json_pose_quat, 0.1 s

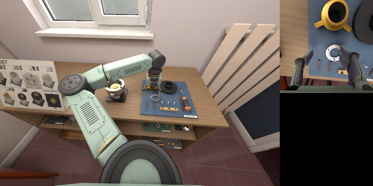R 656 -69 52, 0 1 -100, 5 -100 -1, 79. Base. Camera 235 1 521, 67 1 -74, 1 -100 0
{"arm": {"position": [0.656, -0.069, 0.052], "rotation": [0.004, -1.000, -0.023, -0.001], "gripper": 0.079}, "base": [0.000, 0.000, 0.000]}

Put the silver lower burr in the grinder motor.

{"arm": {"position": [0.655, -0.073, 0.055]}}
